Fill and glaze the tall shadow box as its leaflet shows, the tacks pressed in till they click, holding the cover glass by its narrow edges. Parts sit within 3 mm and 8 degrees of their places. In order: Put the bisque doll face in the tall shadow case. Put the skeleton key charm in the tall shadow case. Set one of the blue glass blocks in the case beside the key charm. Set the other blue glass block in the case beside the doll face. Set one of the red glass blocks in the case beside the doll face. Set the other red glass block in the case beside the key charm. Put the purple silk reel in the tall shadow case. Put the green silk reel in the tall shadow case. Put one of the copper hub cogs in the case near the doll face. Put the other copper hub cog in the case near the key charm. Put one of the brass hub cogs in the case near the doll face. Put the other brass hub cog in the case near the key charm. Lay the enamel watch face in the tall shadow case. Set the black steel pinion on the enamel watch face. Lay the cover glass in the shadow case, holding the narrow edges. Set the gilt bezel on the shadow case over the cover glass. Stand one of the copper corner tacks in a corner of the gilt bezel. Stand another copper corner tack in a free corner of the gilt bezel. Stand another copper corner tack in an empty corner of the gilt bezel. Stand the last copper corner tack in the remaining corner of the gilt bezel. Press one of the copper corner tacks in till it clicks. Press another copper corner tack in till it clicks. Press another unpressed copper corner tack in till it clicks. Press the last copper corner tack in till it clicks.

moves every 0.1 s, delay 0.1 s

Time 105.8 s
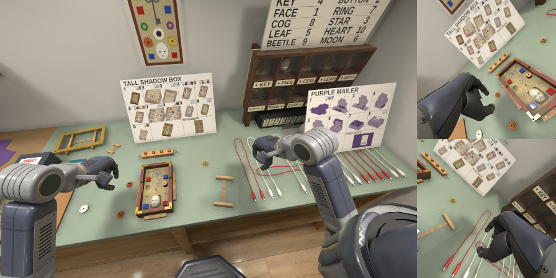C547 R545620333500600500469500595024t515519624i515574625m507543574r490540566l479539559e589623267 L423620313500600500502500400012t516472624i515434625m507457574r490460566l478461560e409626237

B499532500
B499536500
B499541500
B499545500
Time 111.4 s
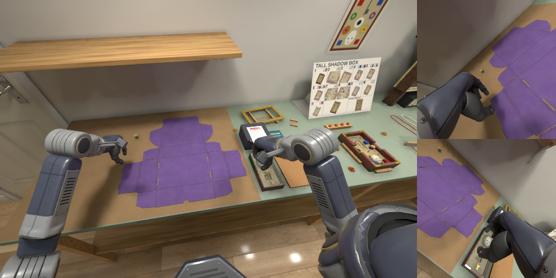C547 R545620333500600501469500595024t515519624i515574625m507543574r490540566l479539559e590623267 L416629348500600499508499400014t515474624i515433625m507457574r490460566l478461560e401615258

L491510545
L491510545501498501500
L490511545501497501500
L490511546501497500500
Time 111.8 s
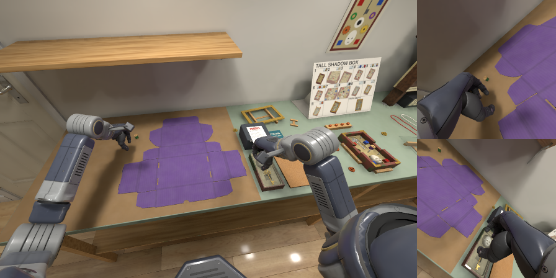C547 R545620333500600501469500595024t515519624i515574625m507543574r490540566l479539559e590623267 L412634368500600499512499401014t515474624i515433625m507457574r490460566l478461560e403607272

L491510546501497500500
L491510544502497500500
L493510534
L495510523501499501500
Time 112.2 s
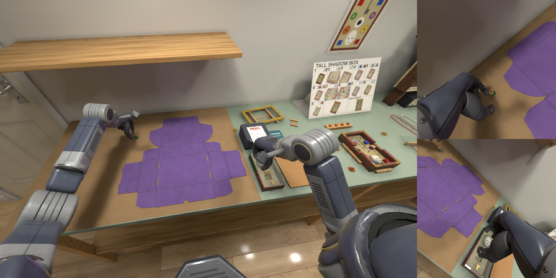C547 R545620333500600501469500595024t515519624i515574625m507543574r490540566l479539559e590623266 L408639388501600499516499401014t515474624i515433625m507457574r490460566l478461560e409597286

L497508512
L498506503
L499503498
L500501498
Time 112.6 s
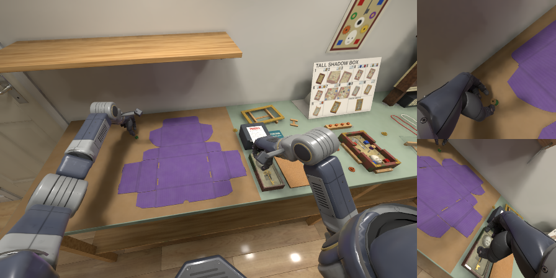C547 R545620333500600501469500595024t515519624i515574625m507543574r490540566l479539559e590623266 L407642393500600500516500401014t515474624i515433625m507457574r490460566l478461560e412596289

hold
L500500499
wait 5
L501499498
hold
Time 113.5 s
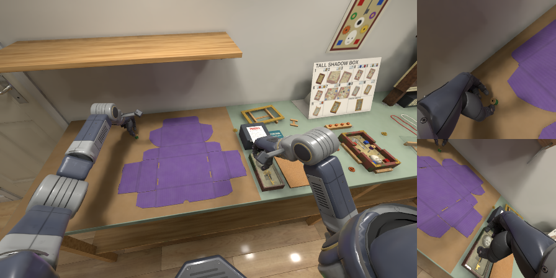C547 R545620333500600500469500595024t515519624i515574625m507543574r490540566l479539559e590623266 L407643393500600500517500401014t515474624i515433625m507457574r490460566l478461560e412596288

hold
hold
L500503499
L499506500
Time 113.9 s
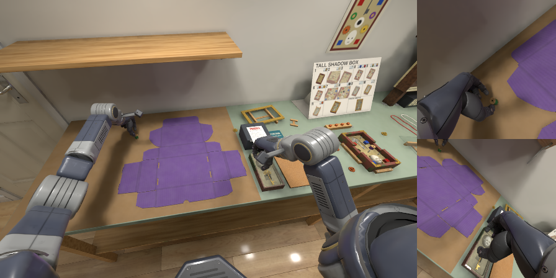C547 R545620333500600501469500595024t515519624i515574625m507543574r490540566l479539559e590623266 L407643393500600500517500401014t515474624i515433625m507457574r490460566l478461560e412596288

L499509500
L499511499500499499500
L500510499
L500507499e500498500
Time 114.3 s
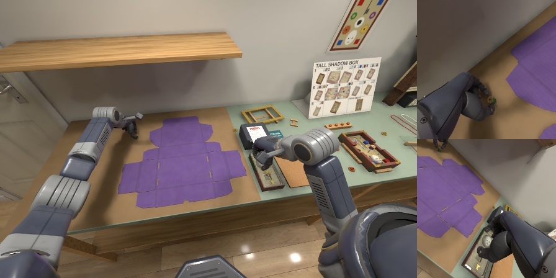C547 R545620333500600500469500595024t515519624i515574625m507543574r490540566l479539559e590623266 L407648393501600500517499402014t515474624i515433625m507457574r490460566l478461560e413597289

L500505499
L500502499
hold
hold
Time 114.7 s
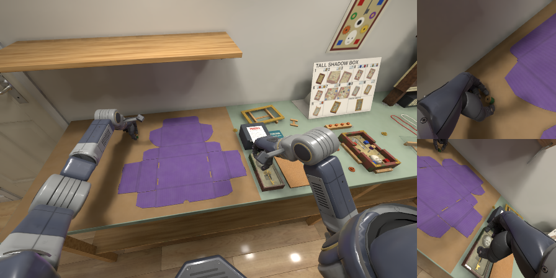C547 R545620333500600501469500595024t515519624i515574625m507543574r490540566l479539559e590623266 L407649393501600500517500402014t515474624i515433625m507457574r490460566l478461560e413596289

hold
Lt500495500i500504500
hold
Li500504500
Lt499496500i500504500
Lt499497500i500504500
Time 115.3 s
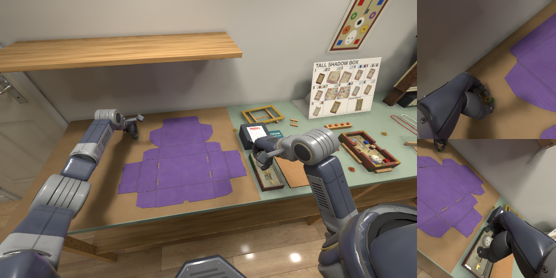C547 R545620333500600500469500595024t515519624i515574625m507543574r490540566l479539559e590623266 L407649393501600500517500402007t515469624i515437625m507457574r490460566l478461560e413596289

Lt499496500i500504500
Lt500498499i500502499
Lt501494498i501506498m500500498r500500498l501500499
Lt502490497i502510497m500500497r500500497l501500497
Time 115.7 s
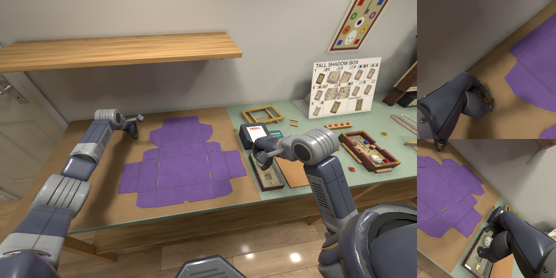C547 R545620333500600501469500595024t515519624i515574625m507543574r490540566l479539559e590623266 L407649393501600500517500402005t515468624i515438625m507457574r490460566l479461560e413596289

Lt502489497i502510497
Li502510497m500500497r500500497
Lt501489497i501510497m500500497r500500497l501500498
Lm500500497l501500498
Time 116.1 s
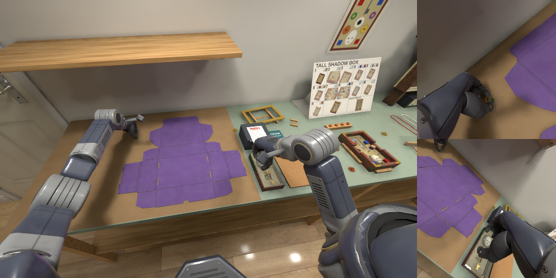C547 R545620333500600500469500595024t515519624i515574625m507543574r490540566l479539559e590623266 L407649393501600500517500402004t515467624i516439625m507457571r490460563l479461557e413596289

Lm500500497r500500497l500500498
Lm500500497r500500497l500500498
L500498499
L500494499m500500497r500499497l500499498
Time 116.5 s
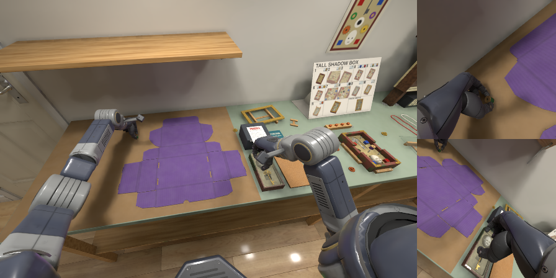C547 R545620333500600500469500595024t515519624i515574625m507543574r490540566l479539559e590623266 L407649393501600500517500402004t515467624i515439625m507456567r490460559l479461554e413596289

L500487498
L500478498m500500497l500499498
L501472493
L503470484500501500500m500499498r499499499l500499499
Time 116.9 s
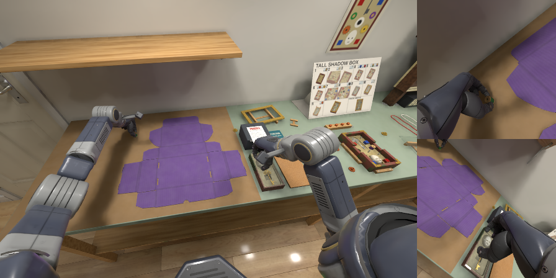C547 R545620333500600500469500595024t515519624i515574625m507543574r490540566l479539559e590623266 L407642393501600500517500402004t515467624i515439625m507456564r490459557l479459552e410595288

L506475472500502500500
L507483461500502500500
L509489455500503500500t502489497r500498499
L509491453e488520468
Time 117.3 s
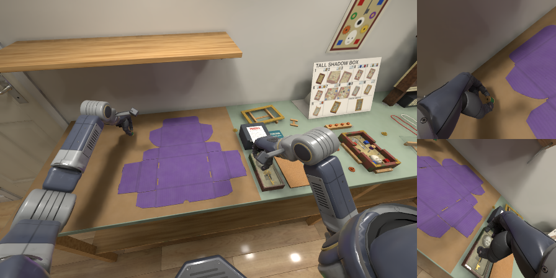C547 R545620333500600500469500595024t515519624i515574625m507543574r490540566l479539559e590623266 L409633379500600501515501401005t515467624i515439625m507455563r490458557l478459551e404604276

L510491452499503500500e490518468
L510491452499503499500e494518470
L510491452499503499500
L509491453499503500500
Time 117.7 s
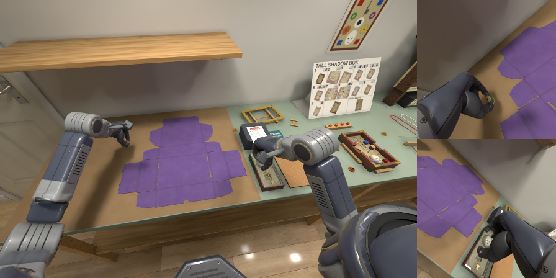C547 R545619333500600500469500595024t515519624i515574625m507543574r490540566l479539559e590623267 L414628356500600501511501401005t515467624i515439625m507455563r490457556l478459551e401613261

L509491453499503500500
L510491452499503500500
L510491452499503500500e505513473
L510491453499503499500e506511473
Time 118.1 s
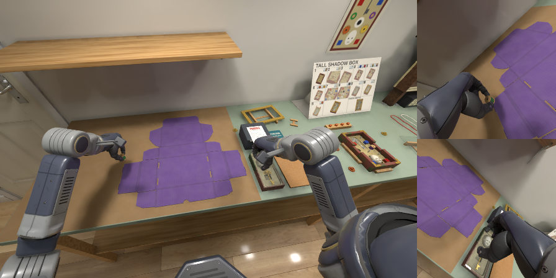C547 R545619333500600500469500595024t515519624i515574625m507543574r490540566l479539559e590623267 L418625338500600501507501400005t515467624i515439625m507455563r490457556l478459551e403620249

L509492454499503499500e508511475
L509493457
L508494464499502500500
L506495473499502500500
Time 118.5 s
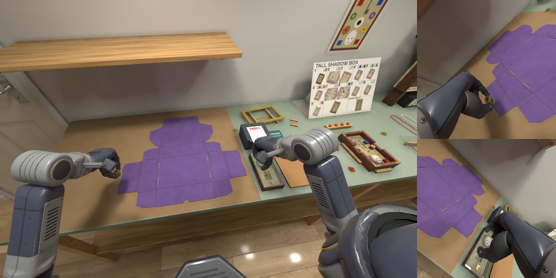C547 R545620333500600501469500595024t515519624i515574625m507543574r490540566l479539559e590623267 L422621317500600501504501400005t515467624i515439625m507455563r490457556l478459551e408625238

L503497484
L501499493499501500500
hold
hold
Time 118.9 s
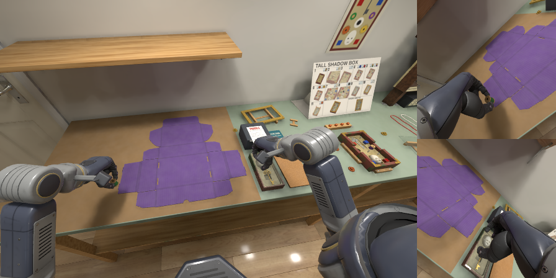C547 R545620333500600500469500595024t515519624i515574625m507543574r490540566l479539559e590623267 L423620313500600500502500400005t515467624i515439625m507455563r490457556l478459551e409626237

hold
hold
B500499500
B500496500
B500492500
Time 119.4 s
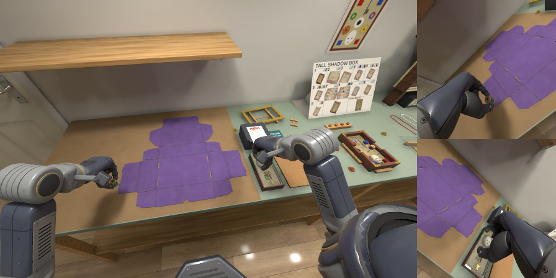C547 R545619333500600501469500595024t515519624i515574625m507543574r490540566l479539559e591623267 L423620313500600500502500400005t515467624i515439625m507455563r490457556l478459551e410626237

B500489500
B500485500
B500481500
B500477500
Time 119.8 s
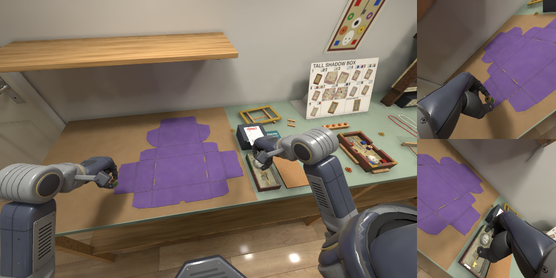C547 R546619333501600501469500595024t515519624i515574625m507543574r490540566l479539559e592623267 L423620313500600500502500400005t515467624i515439625m507455563r490457556l478459551e411626237

B500473500
B501469500
B501466500
B500463500
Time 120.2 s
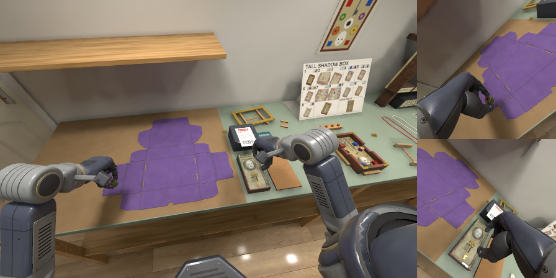C547 R545619334501600501469500595024t515519624i515574625m507543574r490540566l479539559e592623268 L423620313500600500502500400005t515467624i515439625m507455563r490457556l478459551e412626237

B500460500
B500456500
B500453500
B500450500
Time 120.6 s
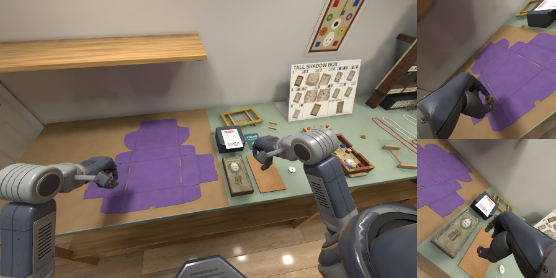C547 R546619333501600501469500595024t515519624i515574625m507543574r490540566l479539559e590623267 L423620313500600500502500400005t515467624i515439625m507455563r490457556l478459551e410626237

B501448500
B501445500
B500442500
L501499499t501490497i502511497 B500440501
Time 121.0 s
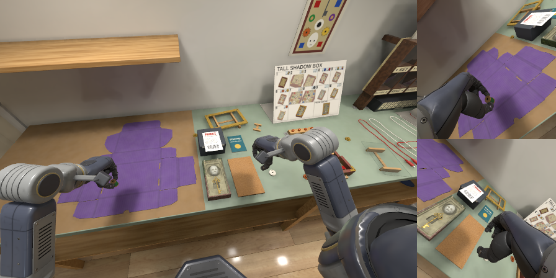C547 R546620333501600500469500595024t515519624i515574625m507543574r490540566l479539559e590623267 L423620313500600500502500400005t515467624i515439625m507455563r490457556l478459551e410626237

B500438501
B501436500
B501434500
B500432500
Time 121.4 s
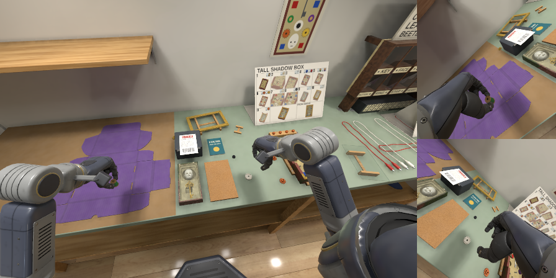C547 R545619333500600501469500595024t515519624i515574625m507543574r490540566l479539559e590623267 L423620313500600500502500400005t515467624i516439626m507455563r490457556l478459551e409626237

B500431500
B501429500
B501428500
B500428500
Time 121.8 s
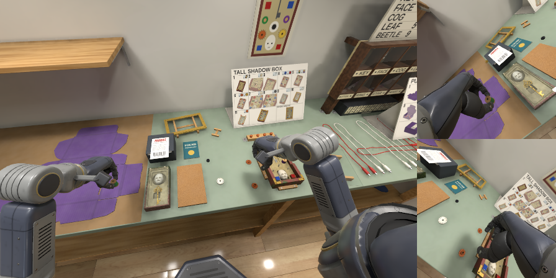C547 R545619333500600501469500595024t515519624i515574625m507543574r490540566l479539559e590623267 L423620313500600500502500400005t515467624i516439626m507455563r490457556l478459551e409626237

B500427500
B501426500
B501426500
B500427500
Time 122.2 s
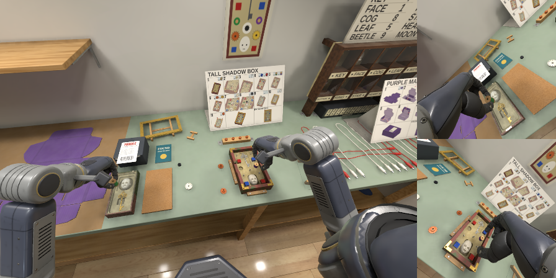C547 R545620333500600501469500595024t515519624i515574625m507543574r490540566l479539559e590623267 L423620313500600500502500400005t515467624i516439626m507455563r490457556l478459551e409626237

B500427501
B501427501
B501427500
B500428500
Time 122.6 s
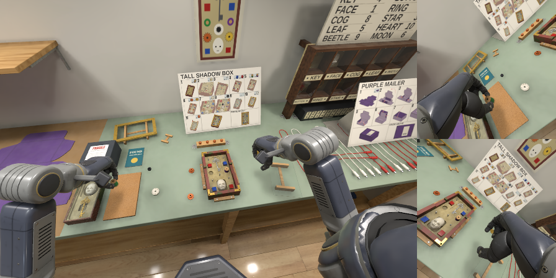C547 R545619333500600501469500595024t515519624i515574625m507543574r490540566l479539559e590623267 L423620313500600500502500400005t515467624i516439626m507455563r490457556l478459551e409626237

B500429500
B500431500
B501432500
B501433500
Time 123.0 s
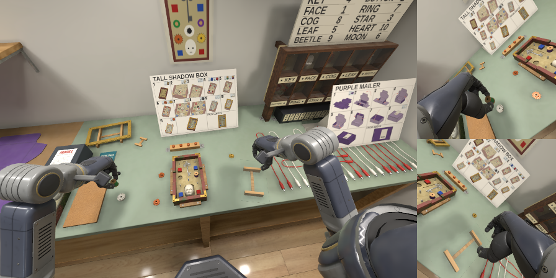C547 R545620333500600500469500595024t515519624i515574625m507543574r490540566l479539559e593623268 L423620313500600500502500400005t515467624i516439626m507455563r490457556l478459551e413626238

B501435500
B500437500
B500439500
B500442500
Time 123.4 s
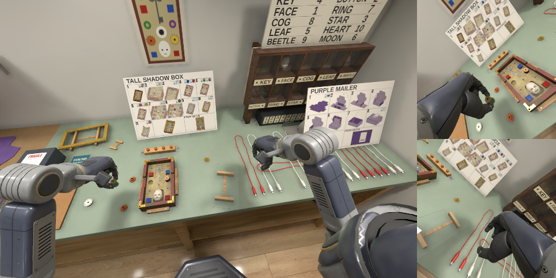C547 R545620333500600500469500595024t515519624i515574625m507543574r490540566l479539559e590623267 L423620313500600500502500400005t515467624i516439626m507455563r490457556l478459551e409626237

B500444500
B500447500
B501449501
B501452501
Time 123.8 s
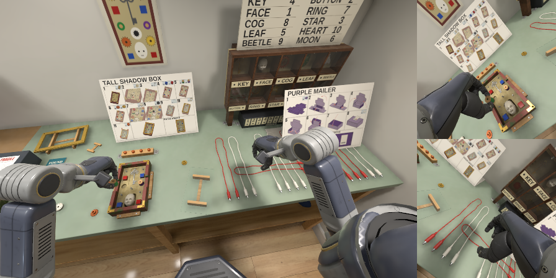C547 R545620333500600500469500595024t515519624i515574625m507543574r490540566l479539559e592623268 L423620313500600500502500400005t515467624i516439626m507455563r490457556l478459551e412626237

B500455500
B500459500
B500462500
B500465500
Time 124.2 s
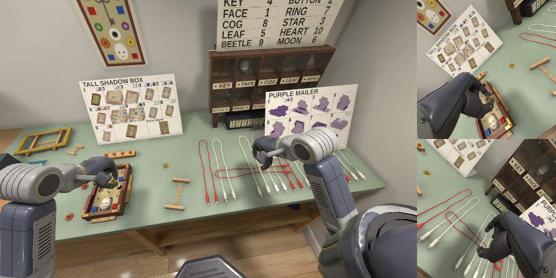C547 R545620333500600500469500595024t515519624i515574625m507543574r490540566l479539559e591623267 L423620313500600500502500400005t515467624i516439626m507455563r490457556l478459551e411626237

B500469500
B501473500
B501476500
B500479500
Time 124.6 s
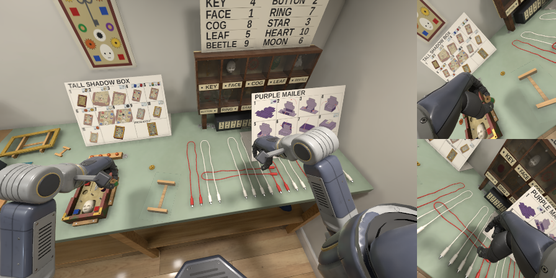C547 R545620333500600501469500595024t515519624i515574625m507543574r490540566l479539559e591623267 L423620313500600500502500400005t515467624i516439626m507455563r490457556l478459551e410626237

B500483500
B500487500
B500491500
B500496500
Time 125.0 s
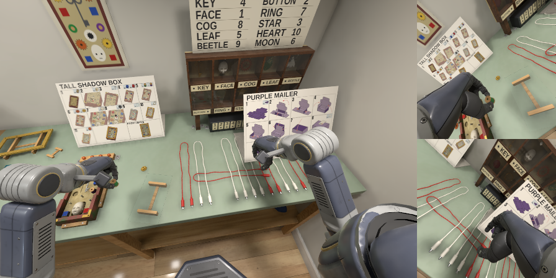C547 R545620333500600500469500595024t515519624i515574625m507543574r490540566l479539559e590623267 L423620313500600500502500400005t515467624i516439626m507455563r490457556l478459551e409626237

hold
hold
L495501499
L490502500500499500500
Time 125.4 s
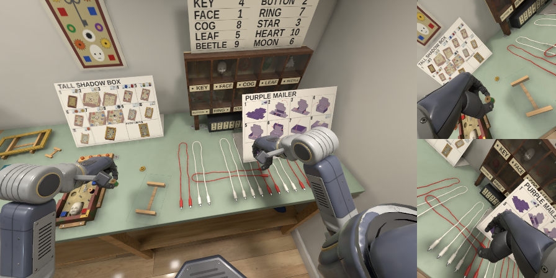C547 R545620333500600500469500595024t515519624i515574625m507543574r490540566l479539559e590623267 L422620313500600500502500400005t515467624i516439626m507455563r490457556l478459551e410626237

L481505500500498500500
L471507501500498500500
L461510501500497500500
L453512502500496500500
